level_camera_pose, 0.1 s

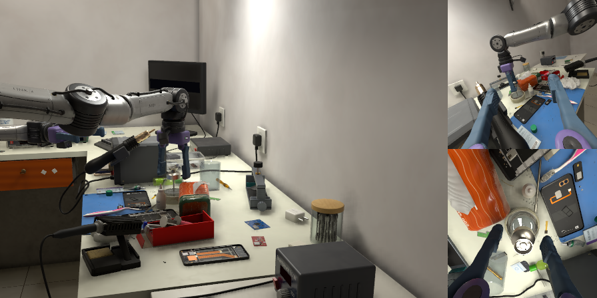R -142 363 1317, 0 100 0, -89 0 46, 70. L -398 265 1368, 88 -5 -47, -47 1 -88, 90. Camera 449, 0 22 98, 100 -1 0
R464591579500600500411500546070 L400566592588495453453501412090

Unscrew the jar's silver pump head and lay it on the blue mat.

R464592579500600500411500546070
